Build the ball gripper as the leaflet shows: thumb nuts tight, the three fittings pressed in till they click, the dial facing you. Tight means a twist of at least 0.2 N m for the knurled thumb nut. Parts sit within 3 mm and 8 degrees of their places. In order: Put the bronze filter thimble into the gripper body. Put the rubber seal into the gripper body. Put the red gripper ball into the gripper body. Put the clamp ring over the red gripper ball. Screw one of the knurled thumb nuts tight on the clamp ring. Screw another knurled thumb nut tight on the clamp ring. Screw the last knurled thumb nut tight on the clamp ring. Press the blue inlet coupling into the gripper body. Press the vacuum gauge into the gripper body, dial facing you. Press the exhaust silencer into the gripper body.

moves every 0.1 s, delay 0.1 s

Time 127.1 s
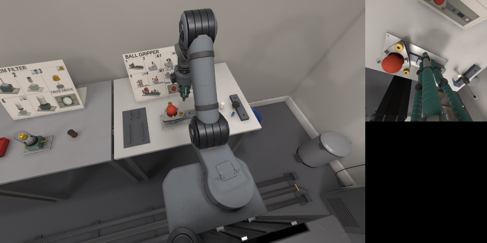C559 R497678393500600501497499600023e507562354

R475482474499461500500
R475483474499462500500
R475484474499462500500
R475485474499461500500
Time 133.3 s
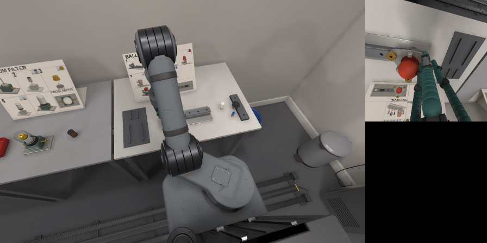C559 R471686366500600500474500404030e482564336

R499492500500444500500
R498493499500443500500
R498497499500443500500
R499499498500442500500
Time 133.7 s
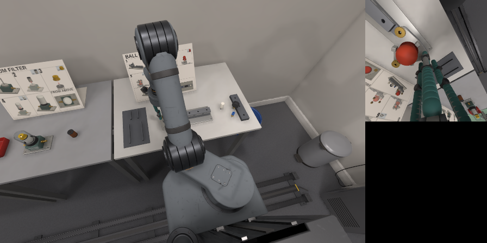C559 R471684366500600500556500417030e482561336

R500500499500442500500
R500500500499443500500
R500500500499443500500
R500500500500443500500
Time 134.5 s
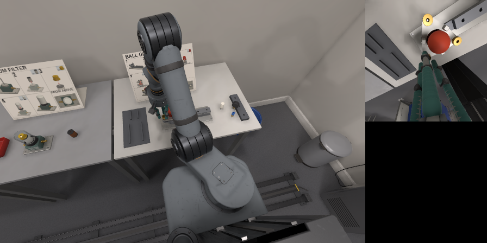C559 R471684366500600501579500561030e485559340

R500500500500443500500
R500500500500442500500
R500500500500443500500e501500501
R500501501500443500500
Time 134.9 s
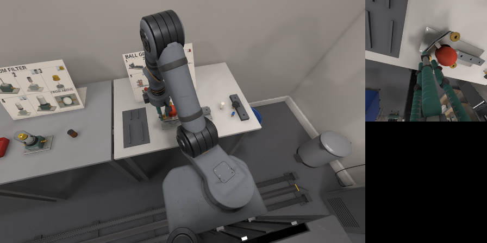C559 R471683366500600500504500600030e486559341

R500501500500442500500
R502500501500442500500
R503502502500443500500
R502506502500443500500
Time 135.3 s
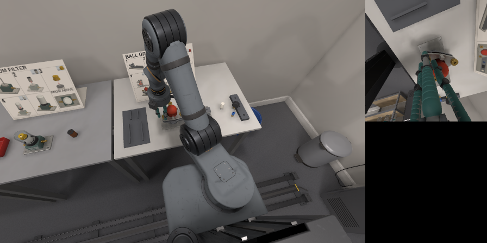C559 R471684366500600500426500567030e488559342

R500507501500442499500
R499506500500446500500
R500504500500460500500
R501501500500477500484
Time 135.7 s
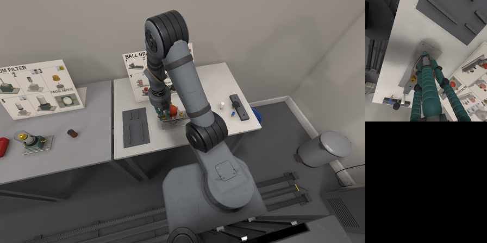C559 R471687366500600500400500491030e488561344

R500500500500490500500
hold
hold
hold
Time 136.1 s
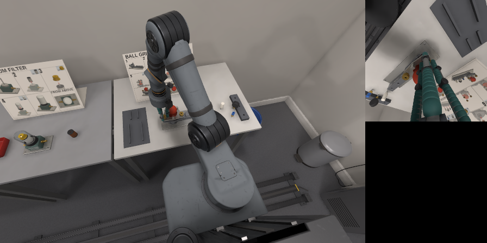C559 R472687366500600500403500477024e488561345

hold
hold
hold
R499500500500504501500
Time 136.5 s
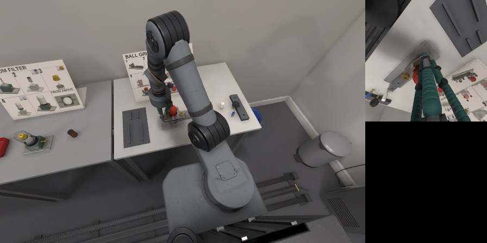C559 R472687366500600500403500478023e488561345

R499500500500524501500
R499500500500547500500
R499500500500557500500
R499500500500558500500
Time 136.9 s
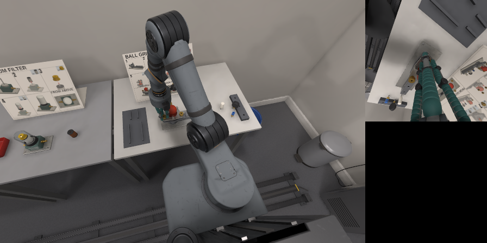C559 R471687366500600500403500525023e487561344

R499500500500559500500
R499500500500559501500
R499500500500559501500
R499500500500559500500
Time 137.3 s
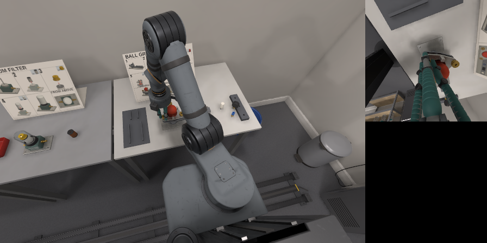C559 R471687366500600500459500591023e486561344

R499500500500559500500
R499500500500559501500
R500500500500559501500e496501495
R500500500500558501500
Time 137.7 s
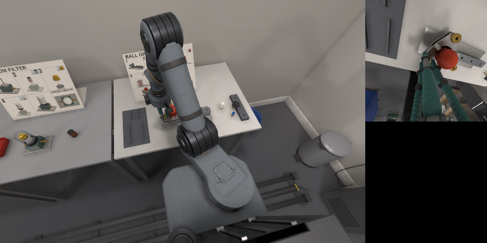C559 R471687366500600500555500584023e484561342

R499500500500558500500
R500500500500558500500
R500500500501559501500
R500500500501559500500
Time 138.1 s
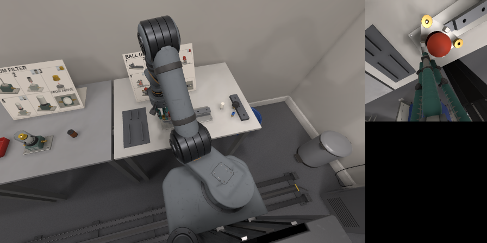C559 R471687366500600500598500521023e483562340

R500500500500559500500
R500500500500558501500
R500500500500558501500
R500500500500559500500
